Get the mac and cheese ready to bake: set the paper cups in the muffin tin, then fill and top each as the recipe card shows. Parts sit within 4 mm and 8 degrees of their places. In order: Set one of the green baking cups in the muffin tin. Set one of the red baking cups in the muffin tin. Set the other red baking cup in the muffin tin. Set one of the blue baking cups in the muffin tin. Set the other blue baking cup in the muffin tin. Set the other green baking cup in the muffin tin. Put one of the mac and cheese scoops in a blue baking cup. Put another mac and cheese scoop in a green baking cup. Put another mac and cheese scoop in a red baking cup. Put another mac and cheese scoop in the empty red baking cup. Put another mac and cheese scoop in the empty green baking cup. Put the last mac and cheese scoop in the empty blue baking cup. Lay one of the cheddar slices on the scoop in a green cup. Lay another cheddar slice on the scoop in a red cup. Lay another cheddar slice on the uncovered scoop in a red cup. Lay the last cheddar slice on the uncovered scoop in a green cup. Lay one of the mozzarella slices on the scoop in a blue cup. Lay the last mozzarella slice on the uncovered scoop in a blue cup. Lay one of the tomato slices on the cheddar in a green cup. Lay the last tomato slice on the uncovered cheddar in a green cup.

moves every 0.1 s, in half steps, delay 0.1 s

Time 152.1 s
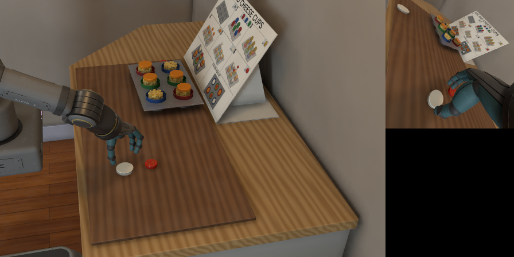C535 R461681480500600500562500578054t513506605i518573605m503573605e375605454

hold
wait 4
R501500502
hold
hold
hold
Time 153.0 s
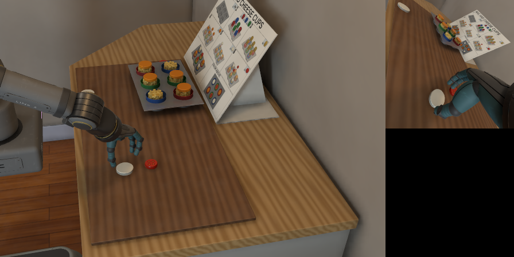C535 R461682480500600500562500578054t513506605i518573605m503573605e375605454

R502516501
R504532501
R504540501
R502536501t500503500i500496500m500497500
R502524501t500509500i500491500m500492500
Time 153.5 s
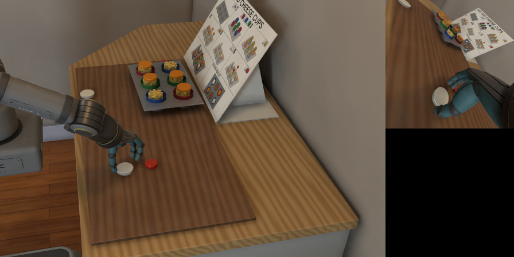C535 R462686480500600500562500578054t513506605i518573605m503573605e377607452

Rt500512500i500487500m500488500
R502504501t500512500i500488500m500488500
Rt500510500i500496500m500495500
Rt500499500i500499500m501500500
Rt500503499i500498499m501499499
hold
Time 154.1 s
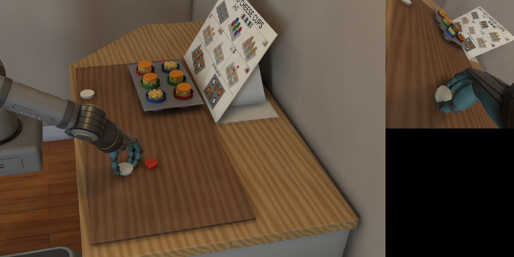C535 R462689480500600500562500578035t513515605i518562605m503561606e378608452

Rt500505499i500496499m500497499
Ri500496500
hold
Rt501505500m500498500
R500496500
R500480500
R501456504500498500500
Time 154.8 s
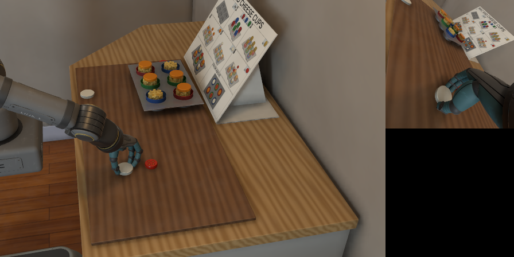C535 R462689480500600500562500578034t513514605i518562605m503561605e378608452

R506430524
R511414551500494500500
R518422581500492500500
R522440603500490500500
R524464620500490500500
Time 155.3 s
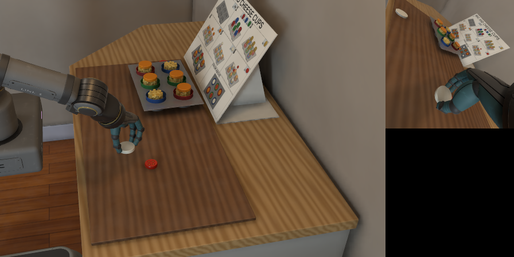C535 R463675487500600500560500580034t513515605i518561605m503561605e377602457

R526482627500488500500
R526492629502486501500
R526498627502486501500
R526498627502486501500
R526500629500486500500
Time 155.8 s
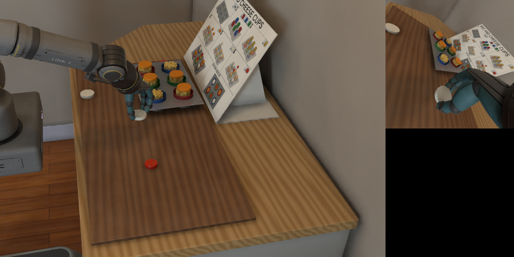C535 R469671515500600500552500585034t513515605i518561605m503561605e390596464

R526498629501486498500
R526500629501486498500
R526500629501486498500
R526500627500484500500
R526500627500486500500
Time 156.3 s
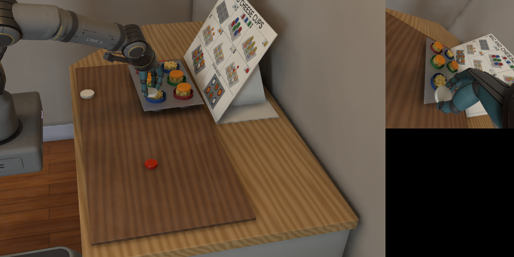C535 R475671543500600500543500590034t513515605i518561605m503561605e406595477

R526500627501486498500
R526500629502488499500
R526500627501488498500
R526500621501490498500
R524500612501492498500
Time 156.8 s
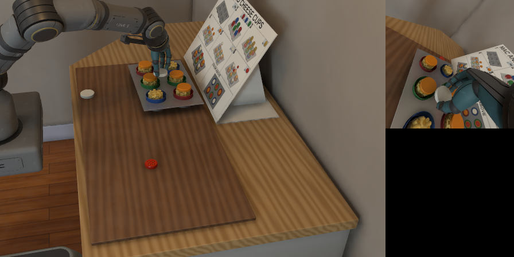C535 R480670572499600500533500594034t513515605i518561605m503561605e421601493

R521502599501494498500
R519504586
R517506571
R514506555
R511508538
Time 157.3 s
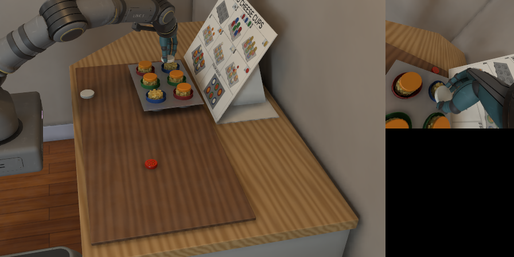C535 R484671594500600499529501596034t513515605i518561605m503561605e429608511

R506508524502500501500
R503506511
hold
hold
hold
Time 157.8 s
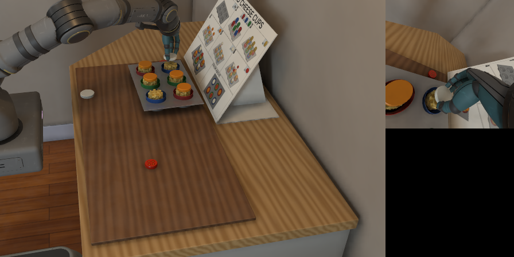C535 R486673600499600500529500596034t513515605i518561605m503561605e430612516

hold
hold
R499498498
hold
hold
R501498498
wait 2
R501508498
R501518496e506510493
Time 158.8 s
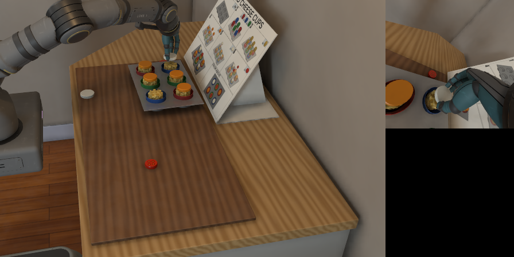C535 R486673599500600500529500596034t513515605i518561605m503561605e430612515

R501522496
R501520498t501504500i500498500m500499500
R501514498t500501500i500499500
R500510500t500499500i500501500m500501500
R501504498t500499500i500501500
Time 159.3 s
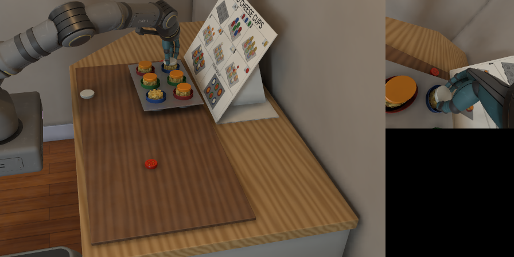C535 R486677599500600500529500596035t513514605i518562606m503561606e431614515

Rt500498500i500502500m500502500
Rt500497500i500503500m500503500
Rt500495500i500506500m500507500
Ri500506500m500508500
hold
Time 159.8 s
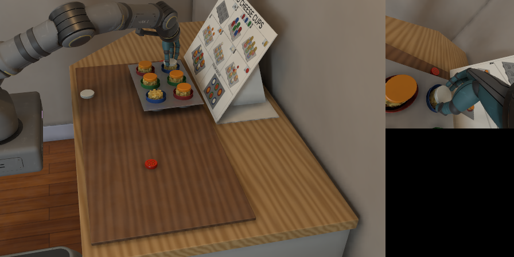C535 R486677599500600500529500596044t513510605i518567606m503566606e432614515

hold
Ri499501500
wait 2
R493482496
R478466488500498500500
R446464471500490500500
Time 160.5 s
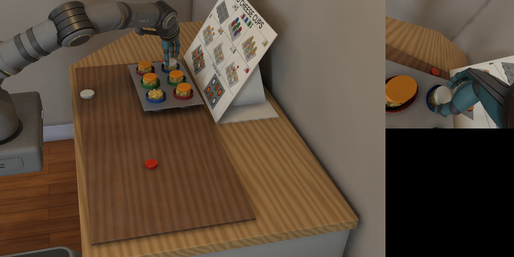C535 R485676599500600500529500596050t513508605i517570606m503571606e431613515

R413472452500480500500t500497500i500503500m500503500
R392486440500470500500
R382492436500464500500
R381496435499462502500
R378498437499460502500e464480418
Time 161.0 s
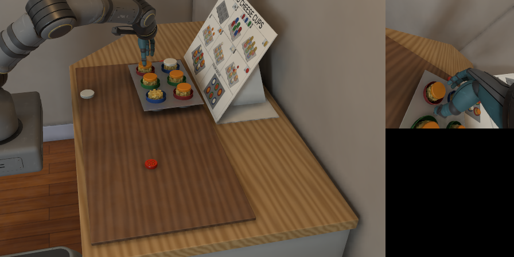C535 R468671590501600500513499599055t513506605i517573606m503573606e424602501

R378500437499458502500e465488420
R380500437499458502500e465494422
R384504438499462502500e465496431
R391508442499466502500e465502437
R406520450499472502500e473506447
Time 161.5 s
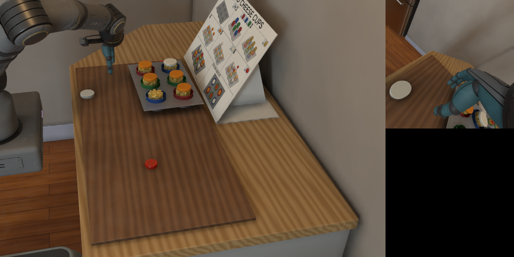C535 R439672575501600500481500598055t513505605i517573606m503573606e416598484

R422530459499478502500
R446538469
R464542480499494502500
R482536489
R491528496
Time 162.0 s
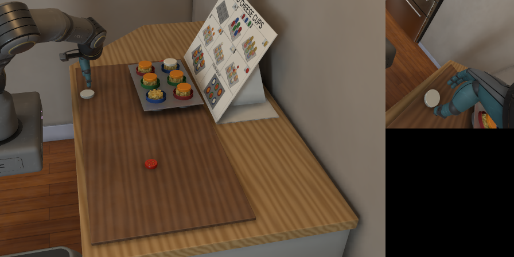C535 R425679567500600500469500595055t513505605i517573606m503573606e411600476

R499516498
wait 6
R502500501
hold
hold
hold
